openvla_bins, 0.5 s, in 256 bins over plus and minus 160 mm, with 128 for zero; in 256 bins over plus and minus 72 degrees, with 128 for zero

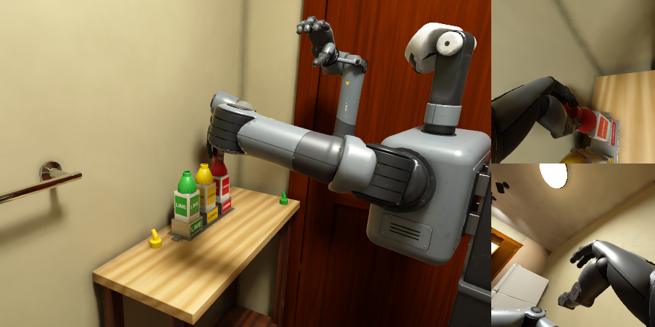R 177 -304 878, -49 51 -70, -23 -85 -47, 68, tips 17 4 124, 27 89 125, 6 89 125, -16 89 121. L -88 -24 1186, -6 95 30, 27 30 -91, 23, tips 13 -29 122, 25 -68 124, 6 -70 125, -14 -63 121. Base. Camera 521, 4 -96 -28

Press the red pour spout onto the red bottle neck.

128 128 128 128 128 128 183 128 128 128 128 128 128 128 128 128 128 128 128 128 128 128 128 128 128 21 127 133 131 128 125 129 128 126 129 128 128 128 128 128 128
